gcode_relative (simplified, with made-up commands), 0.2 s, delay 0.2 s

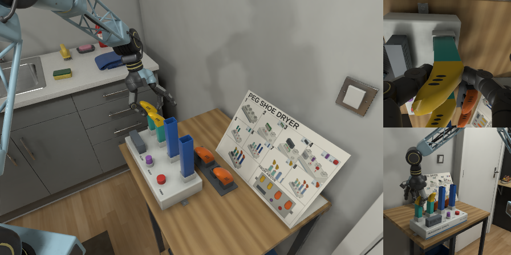R 727 -130 188, -8 -21 -98, 65 -76 11, 33, tips 0 -28 174, 30 95 176, 0 28 178, -30 95 176. Base. Camera -33 -448 753, 75 15 -64, 17 -99 -3

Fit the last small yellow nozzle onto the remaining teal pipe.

G91 G1 X0.0 Y0.0 Z0.0 A0.0 B0.0 C0.0 S34.2
M100 (thumb) 0.0 -11.1 4.0
M100 (middle) 0.0 17.6 7.6
